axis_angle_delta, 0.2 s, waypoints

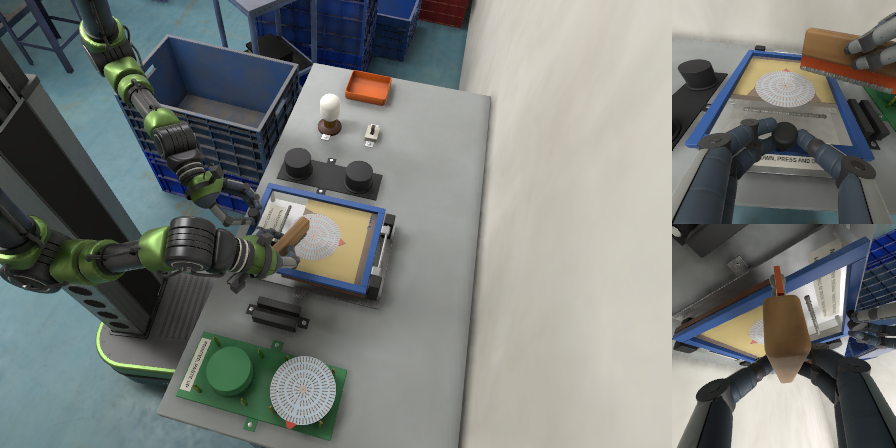R 476 -112 977, 26 64 -73, -88 47 10, 15, tips 0 -15 144, 12 17 146, -12 17 147. L 379 -1 920, 86 -13 -49, -15 -99 0, 17, tips 0 20 145, 12 -16 146, -12 -13 146. Base. Camera 611 -550 1761, -3 54 -84, 99 10 3

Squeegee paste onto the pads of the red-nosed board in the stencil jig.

right position: -2.0 5.4 -1.1; rotation: 0.15 0.20 0.97 12.1; gripper: 0.2; thumb: 0.0 2.7 -1.4; index: 0.0 -2.4 -1.1; middle: 0.0 -2.4 -1.2
left position: -0.1 0.1 -0.4; rotation: 0.38 0.92 0.06 0.8; gripper: 0.2; thumb: 0.0 -1.6 -0.6; index: 0.0 1.1 -0.4; middle: 0.0 1.1 -0.5
base: 0.0 0.0 0.0
